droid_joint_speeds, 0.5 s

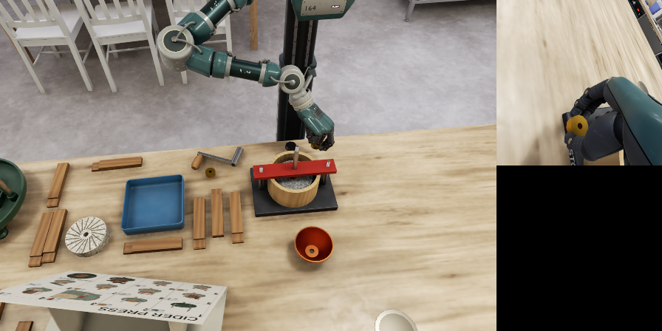R joints 66 50 -98 126 34 -50 39, 418 -28 78, 9 -4 -99, 61 79 2, 22, tips 16 28 124, 23 63 125, 6 66 125, -10 43 56, -22 41 51. Torso joints 848. Base. Camera 1123 -265 903, -61 2 -79, 7 100 -3

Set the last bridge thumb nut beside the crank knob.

[-0.47, -0.36, 0.13, 0.10, -0.70, -1.21, 1.15, 0.93, 0.000, 0.000, 0.000, 0.000, 0.000, 0.000, 0.000, 0.000, 0.000, 0.000, 0.000, 0.000, 0.000, 0.000, 0.000, 0.002, 0.000, 0.000, 0.000]
